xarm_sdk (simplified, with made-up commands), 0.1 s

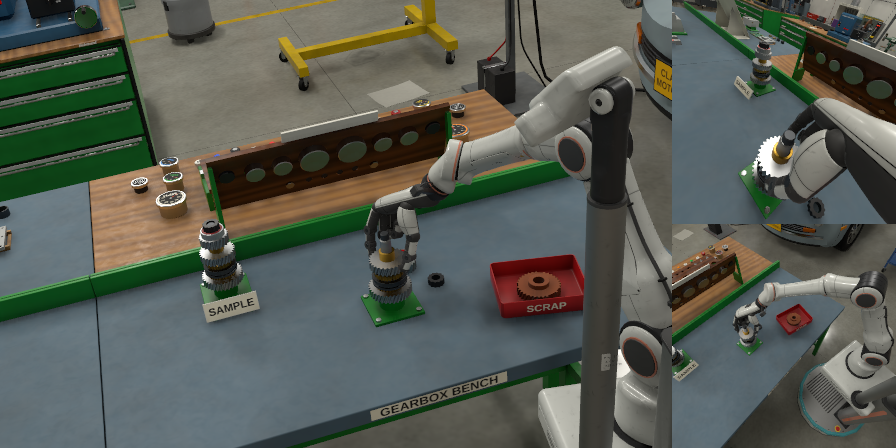R 585 415 137, -22 26 -94, 76 65 0, 51, tips 21 17 177, 20 114 178, 9 64 89, -15 61 80, -31 59 72. Base. Camera -1033 524 1249, 85 0 -53, -8 -99 -12
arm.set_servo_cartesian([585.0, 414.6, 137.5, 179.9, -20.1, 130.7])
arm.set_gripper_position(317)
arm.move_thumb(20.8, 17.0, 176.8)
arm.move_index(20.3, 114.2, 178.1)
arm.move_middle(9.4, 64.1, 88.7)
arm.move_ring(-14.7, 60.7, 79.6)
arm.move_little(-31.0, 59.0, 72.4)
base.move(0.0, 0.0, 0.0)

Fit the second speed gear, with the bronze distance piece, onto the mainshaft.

arm.set_servo_cartesian([584.5, 414.1, 133.3, 179.8, -20.1, 130.6])
arm.set_gripper_position(223)
arm.move_thumb(24.0, 55.0, 169.8)
arm.move_index(24.7, 77.0, 170.9)
arm.move_middle(9.4, 64.1, 88.6)
arm.move_ring(-14.2, 60.5, 79.5)
arm.move_little(-30.3, 58.8, 72.9)
base.move(0.1, 0.1, 0.0)
